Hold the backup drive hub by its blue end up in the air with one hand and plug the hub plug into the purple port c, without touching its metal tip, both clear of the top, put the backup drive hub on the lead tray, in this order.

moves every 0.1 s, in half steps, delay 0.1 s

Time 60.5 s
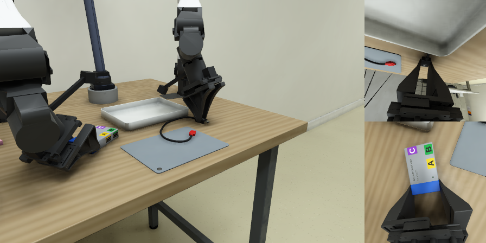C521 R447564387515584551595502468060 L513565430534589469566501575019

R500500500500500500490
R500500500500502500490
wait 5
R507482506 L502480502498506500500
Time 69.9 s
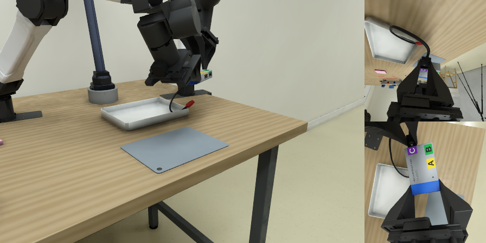C521 R504537429531584544588492453060 L512535450482588456586492450019

R498504491496500501500 L505506526511498496500
R497504493496500501500 L504508528513498497500
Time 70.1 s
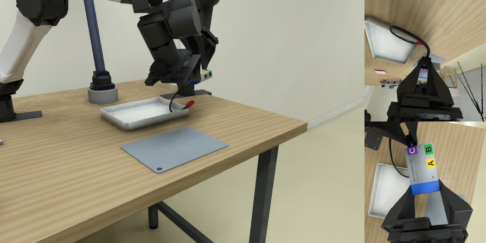C521 R504537428531585544588492453060 L512536451483589457586492450019

L502506521511498498500
R500500498498500498500 L498502508504500501500
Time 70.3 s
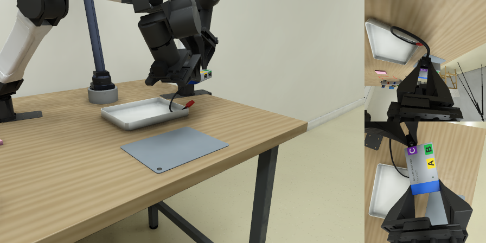C521 R504537428530585543588492453060 L512536451484589458586492450019

R504494501503500497500 L497498495498502502500
R506494501 L496498491496502501500
